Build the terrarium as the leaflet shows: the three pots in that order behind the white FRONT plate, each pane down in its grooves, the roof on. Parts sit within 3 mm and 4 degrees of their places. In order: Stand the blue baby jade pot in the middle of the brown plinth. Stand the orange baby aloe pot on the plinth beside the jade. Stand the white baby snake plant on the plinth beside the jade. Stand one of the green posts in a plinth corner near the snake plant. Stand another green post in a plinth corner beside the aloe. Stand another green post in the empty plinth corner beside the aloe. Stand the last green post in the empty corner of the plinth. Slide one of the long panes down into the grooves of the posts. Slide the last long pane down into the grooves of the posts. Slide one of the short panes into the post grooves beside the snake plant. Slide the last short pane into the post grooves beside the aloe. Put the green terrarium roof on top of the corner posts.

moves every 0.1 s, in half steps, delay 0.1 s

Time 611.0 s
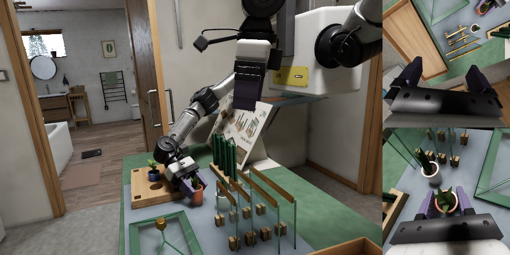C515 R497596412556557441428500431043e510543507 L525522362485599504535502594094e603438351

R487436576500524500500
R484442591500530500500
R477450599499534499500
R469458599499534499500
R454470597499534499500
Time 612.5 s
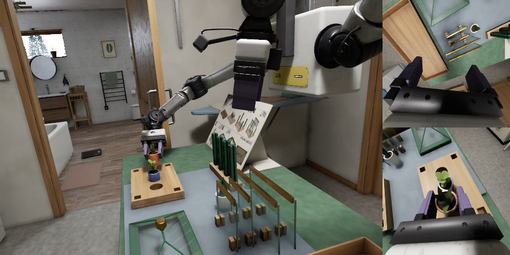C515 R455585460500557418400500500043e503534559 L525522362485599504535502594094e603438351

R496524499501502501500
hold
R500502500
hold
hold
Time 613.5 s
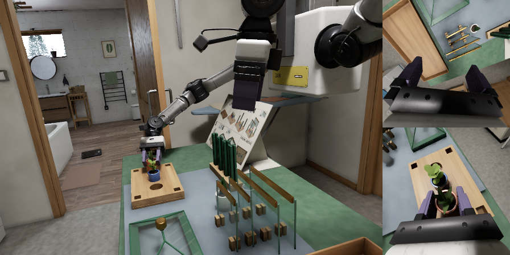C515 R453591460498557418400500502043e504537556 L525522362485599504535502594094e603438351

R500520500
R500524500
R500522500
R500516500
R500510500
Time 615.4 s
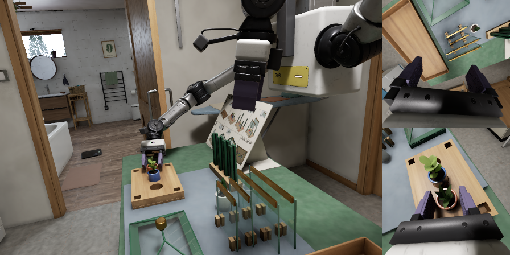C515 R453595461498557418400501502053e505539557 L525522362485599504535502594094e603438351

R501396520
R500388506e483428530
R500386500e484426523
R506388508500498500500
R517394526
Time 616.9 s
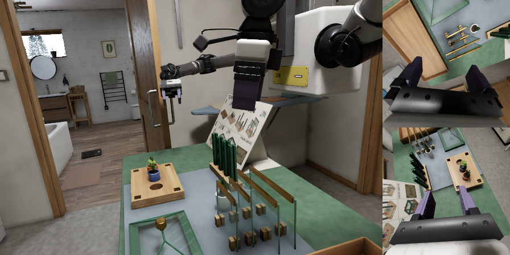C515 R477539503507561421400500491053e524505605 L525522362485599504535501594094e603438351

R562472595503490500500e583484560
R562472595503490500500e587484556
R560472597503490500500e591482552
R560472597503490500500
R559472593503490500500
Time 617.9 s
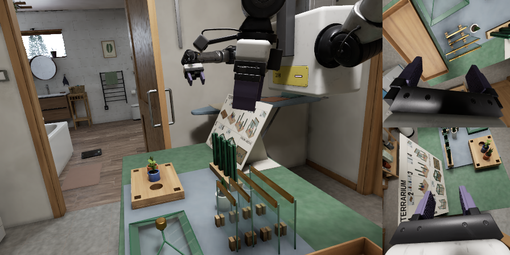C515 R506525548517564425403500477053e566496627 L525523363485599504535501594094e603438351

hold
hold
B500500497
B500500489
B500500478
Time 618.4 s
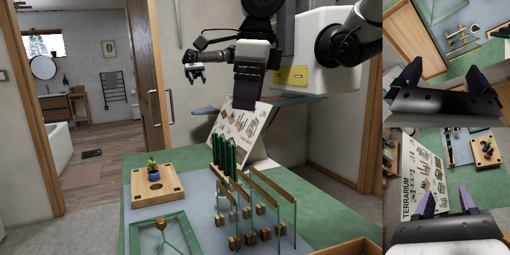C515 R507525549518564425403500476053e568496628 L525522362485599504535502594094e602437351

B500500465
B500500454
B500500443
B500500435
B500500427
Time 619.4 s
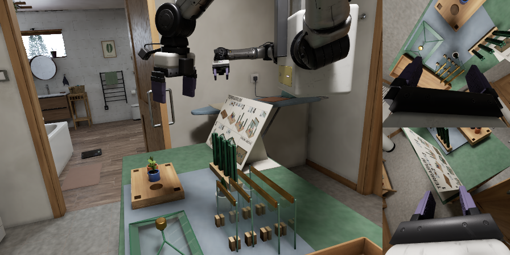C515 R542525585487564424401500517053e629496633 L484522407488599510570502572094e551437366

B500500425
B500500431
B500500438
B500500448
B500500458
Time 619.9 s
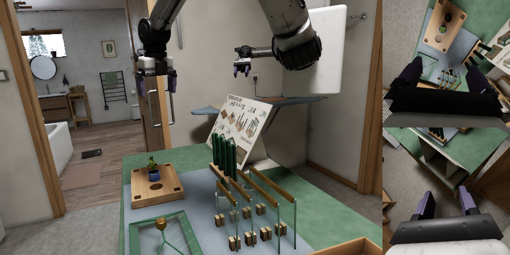C515 R571525599468564430409500542053e668496623 L469522442491599512586502551094e524437385

B500500470
B500500482
hold
hold
hold
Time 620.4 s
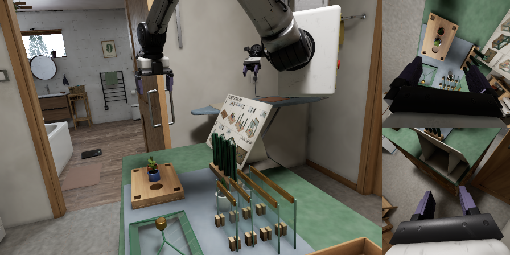C515 R583525602461564434414500550053e681496617 L466522456492599513590502543094e515437394

hold
hold
L504506496501504501468
L508514491504512501500
L516526480509520502500
L520534472513528504500
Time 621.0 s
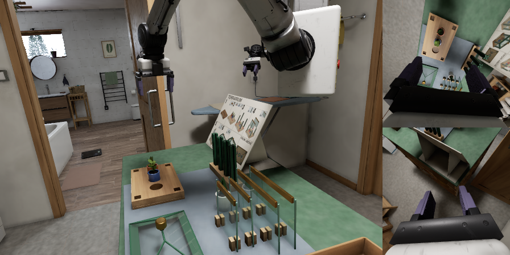C515 R583525602461564434413500550053e681496617 L467523455492599514591502541094e515439391

L526542466516534504500
L528544466516536504500
L528546466516536504500
L528546466517538502500
L530546465517538499500
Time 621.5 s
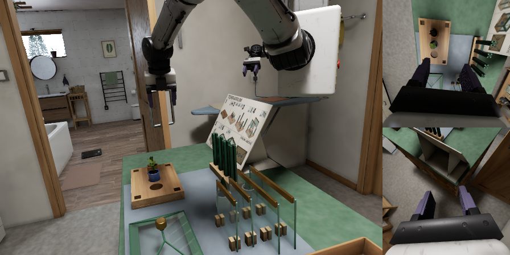C515 R583525602461564434413500550053e681496617 L473534447495595530599502512062e518455373

L530546465515536498500
L530544468515536498500
L530544468515536498500
L530544465515538495500
L531544463515538495500
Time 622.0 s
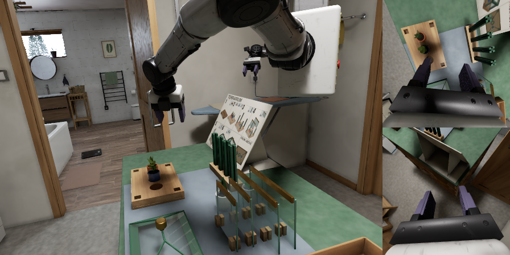C515 R583525602461564434414500550053e681496617 L481545438508590543598501479062e525473359

L531544463517538494500
L531544463515536492500
L532546462514536491500
L532544462512538492500
L532544462512538490500
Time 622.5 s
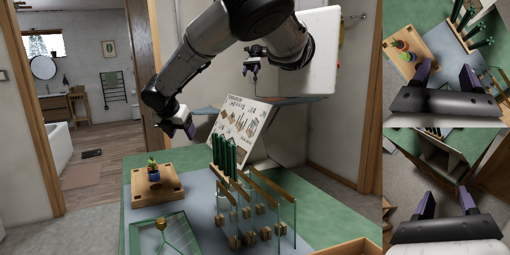C515 R583525602461564434413500550053e681496617 L489557429529582549586501449062e527479356

L532544462512538490500
L531544461511538488500
L531544461511538488500
L531544461509536487500
L532544459508536486500
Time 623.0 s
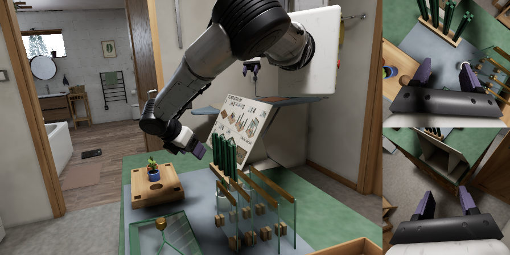C515 R583525602461564434413500550053e681496617 L497568419552573545564501424062e525487356

L532544459508538486500
L532544459506538484500
L531542461505536486500
L528540464505532486500
L521530471502526489500
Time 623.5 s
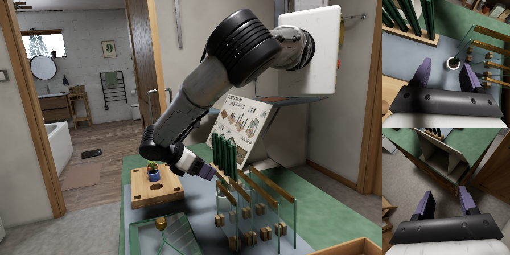C515 R583525602461564434413500550053e681496617 L505579408573562529537500407062e522498357

L512520481501518493500
L505508491
hold
hold
hold
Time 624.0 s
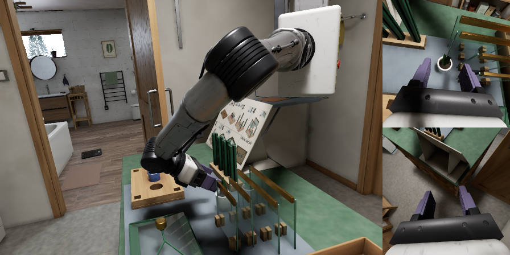C515 R583525602461564434413500550053e681496617 L508584404580557520524500403062e521504358

L504508501
L513520504
L524538506
L531550507
L533554509
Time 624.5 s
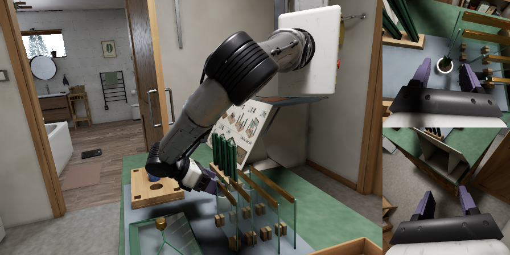C515 R583525602461564434413500550053e681496617 L512589405580557520524500403062e521506358

L531550507
L523536505
L513524504
L504510501
L503504500
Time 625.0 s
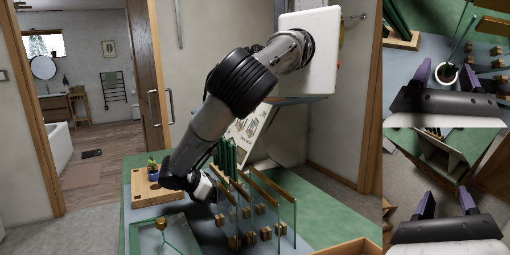C515 R583525602461564434413500550053e681496617 L517599406580557520524500403062e521512359

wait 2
L500500500500500500460
L499500501500500500460
L500500500500500500460
hold
L500500500
L500500500500500500460
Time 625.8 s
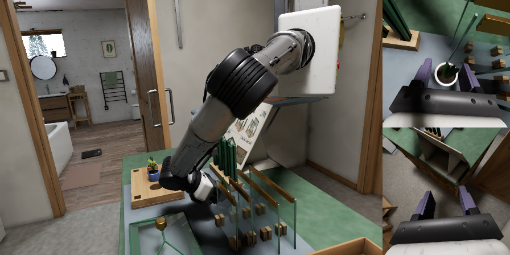C515 R583525602461564434413500550053e681496617 L518599406579557520524500403054e521512359

L500500500500500500460
L500500500500500500490
L500500500500500500490
L500500500500500500490
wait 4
L499486501
L494470503500496500500
L482456511500486500500
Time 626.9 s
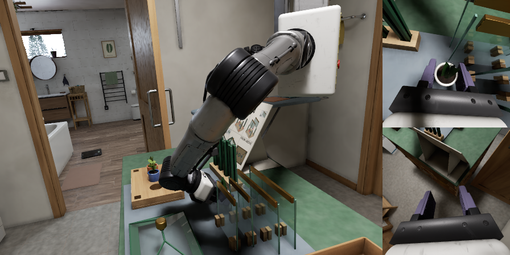C515 R583525602461564434413500550053e681496617 L518599406579557520524500403042e521512359

L467452518500474500500
L457462526500464500500
L452474529500460500500
L452484529500460500500
L452486529500460500500
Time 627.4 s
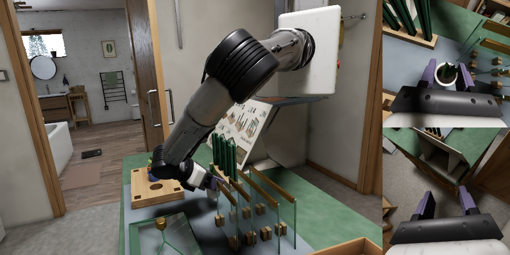C515 R583525602461564434413500550053e681496617 L510589411573558537546500411042e521504357

L452488529500460500500
L449490529500460500500
L449492529500460500500
L449492529501460501500
L450494527501460501500
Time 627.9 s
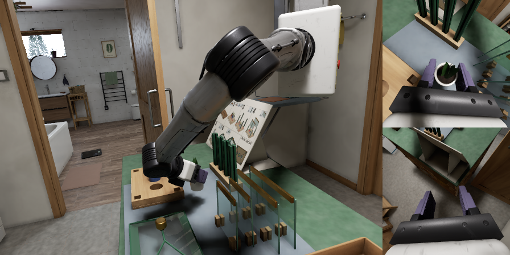C515 R583525602461564434413500550053e681496617 L497586419555558560574499432042e521504358

L449494526500460500500
L447496528500460500500
L447496528500460500500
L446498526500458500500
L446498526500458500500
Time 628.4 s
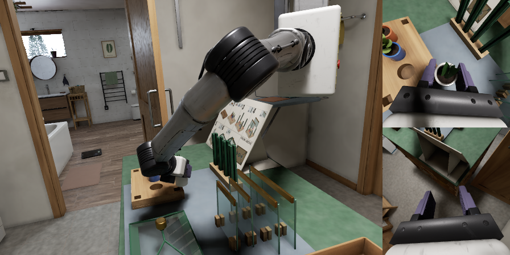C515 R583525602461564434413500550053e681496617 L484585426531558576593500462042e521504358

L446500526500460500500
L446500526500460503500
L447500525500460503500
L449500523500460500500
L453502522500464500500
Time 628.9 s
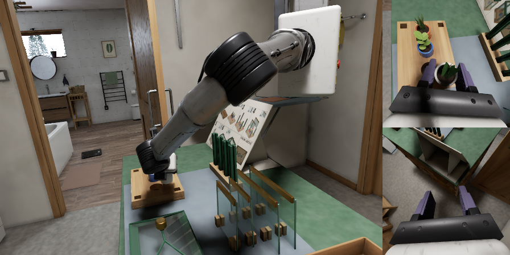C515 R583525602461564434413500550053e681496617 L470585432502558582600500497042e521506358

L458504519500468500500
L468516514500476500500
L475526509500482500500
L486528506
L494520503500496500500
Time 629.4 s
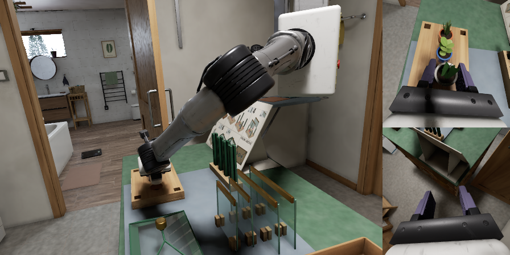C515 R583525602461564434413500550053e681496617 L460588437482558580597500522042e520512360

L499510499
hold
hold
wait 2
L500504500
L501508499
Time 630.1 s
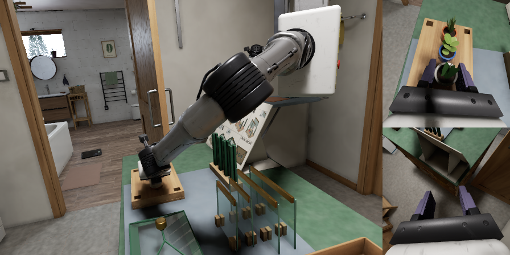C515 R583525602461564434413500550053e681496617 L459590437481558579597500524042e519514360

L503512500
L500514500
L500520500
L500522500
L500522500
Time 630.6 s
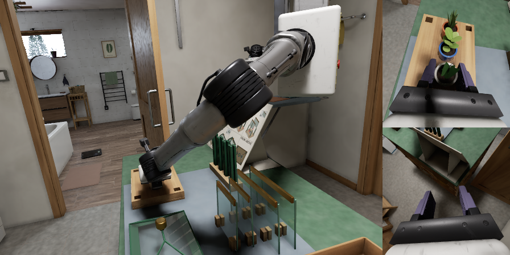C515 R583525602461564434413500550053e681496617 L459594437481558579597500524042e519517361

L500516500
hold
L499502499
hold
hold
L499502499499500501510
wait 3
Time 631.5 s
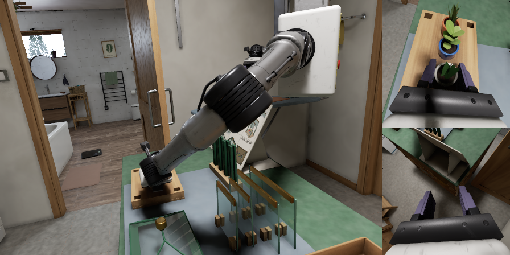C515 R583525602461564434413500550053e681496617 L460597437481558579597500524042e519519361

hold
hold
L503494497
L504482490
L505460477
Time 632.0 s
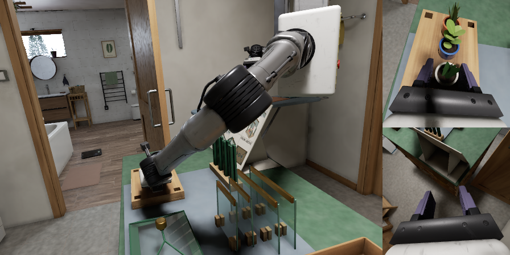C515 R583525602461564434413500550053e681496617 L460597437480558579597500524052e520519361

L506434467
L507412469
L505394483
L501386496
L499384501
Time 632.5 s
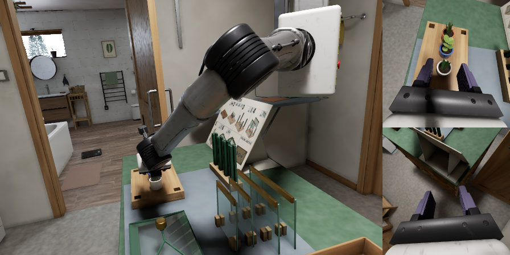C515 R583525602461564434413500550053e681496617 L461579431480558579597500524052e521500357

L500384508
L502388521
L502394540499504499500
L500404559496504499500
L499412572494506497500
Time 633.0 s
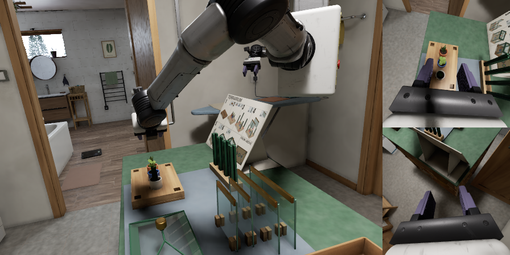C515 R583525602461564434413500550053e681496617 L461550435481558579597500523052e524477358

L500420582494506497500
L499428586496506499500
L499432586494504500500e470432559
L500442571496504499500e475438556
L501458550497504500500
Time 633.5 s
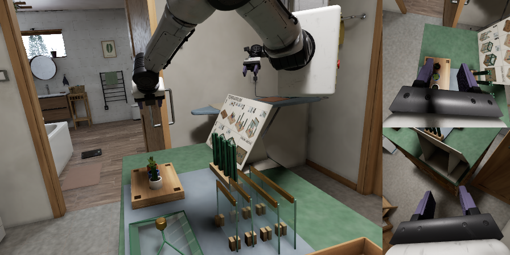C515 R583525602461564434413500550053e681496617 L461530455485563576598500519052e518461369

L500478527
L500490511
L500498503500500500500
hold
hold
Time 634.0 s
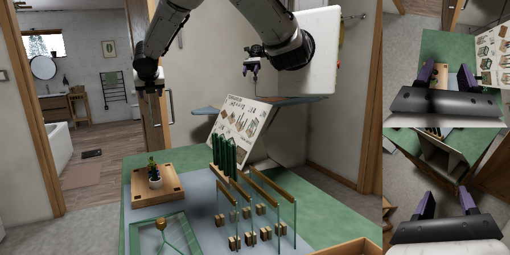C515 R583525602461564434413500550053e681496617 L461524462487564575599500517052e516454375

hold
B500500501
B500500505
B500500513
B500500524
B500500535
B500500544
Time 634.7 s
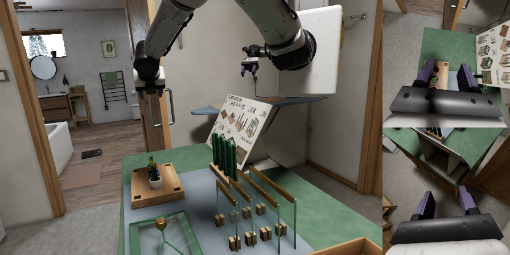C515 R579525601464564432412500547053e676496620 L462524457484564575598500521052e519454372

B500500552
B500500560
B500500568
B500500574
B500500578
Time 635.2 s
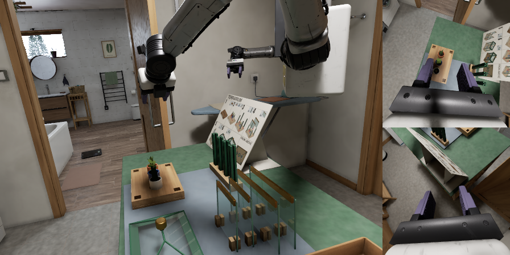C515 R559525594475564427405500532053e648496629 L468524433472564571593500537052e542454356

B500500582
L500500500 B500500585
B500500586
B500500585
B500500584
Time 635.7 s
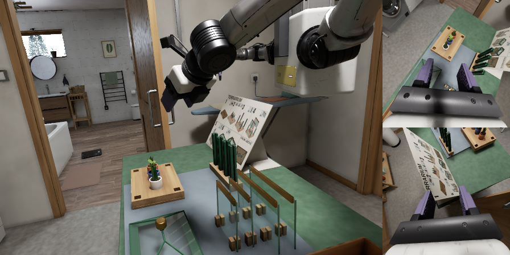C515 R526525572500564423400500500053e604496634 L491524390451564559577500564052e581454342

B500500582
L500500500 B500500578
B500500573
B500500566
B500500559
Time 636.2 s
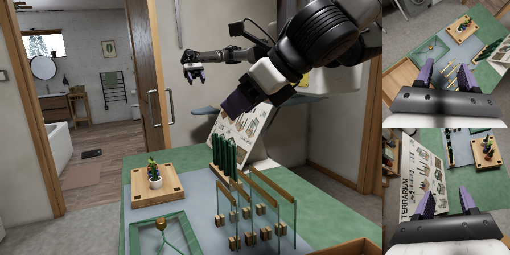C515 R504525545521564426404500472053e561496626 L521524360436564543556500583052e622454339

B500500551
B500500543
B500500533
B500500523
B500500512
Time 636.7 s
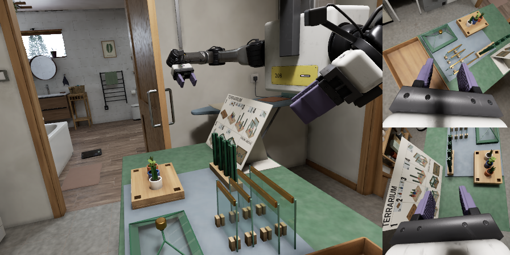C515 R495525525534564431410500456053e537496615 L544524346430564531541500591052e646454343

hold
hold
hold
hold
hold
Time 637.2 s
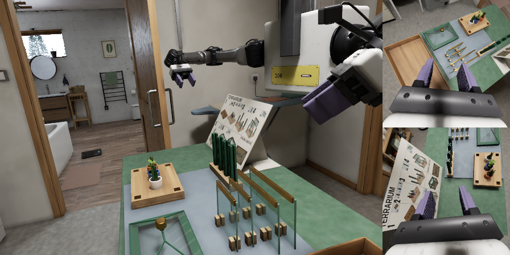C515 R494525523535564432411500454053e534496613 L546524345429564529539500592052e649454344

R504510490500502500483
R510522477
R522540455499504499500
R530556438496508499500
R535568424496510499500
R538572421496510499500
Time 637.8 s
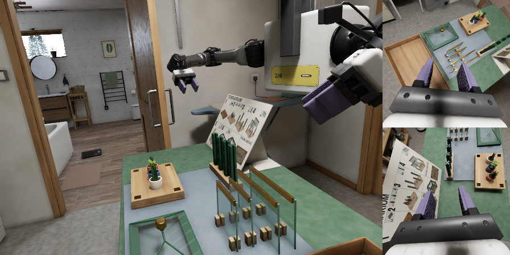C515 R497530517534563431410500456050e531497612 L546524345429564529539500592052e649454344

R538574418496510499500
R536574419496510499500
R536574419496510499500
R539574419496510499500
R539574419496510499500
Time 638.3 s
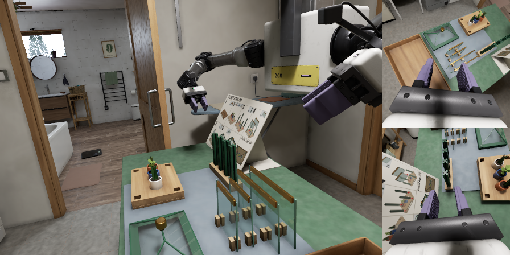C515 R507551494528560425406500465036e519503604 L546524345429564529539500592052e649454344

R536574419496510499500e437544436
R531572428497508500500
R526566437497506500500
R519562450
R514556461
